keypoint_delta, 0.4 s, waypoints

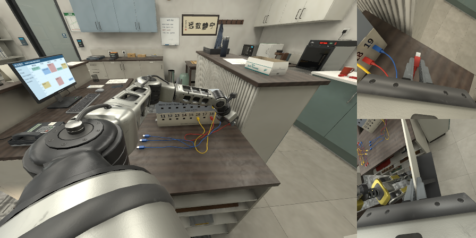R 522 172 -117, -30 81 50, 94 35 0, 4. L 283 387 517, 56 79 25, 41 1 -91, 14. Base. Head 55 35. Camera 502, 0 57 82, 100 0 0

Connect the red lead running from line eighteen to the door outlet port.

R500498500503502500495499500 L520474504451500580446501541
